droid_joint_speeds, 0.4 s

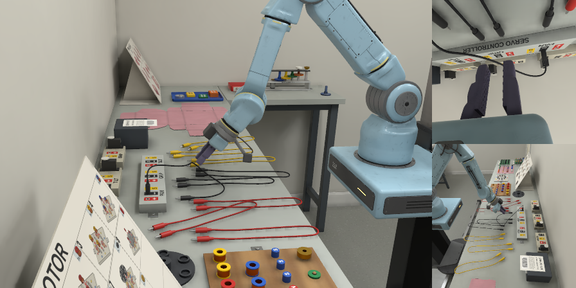R joints -4 38 0 125 20 -26 -3, 591 17 85, 63 -5 -78, 3 100 -4, 18. Torso joints 529. Base. Camera 711 1104 511, -14 -93 -33, -99 14 2

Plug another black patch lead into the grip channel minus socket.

[0.06, 0.12, 0.06, -0.02, 0.02, -0.12, 0.12, 0.74, 0.000, 0.000, 0.000, 0.000]
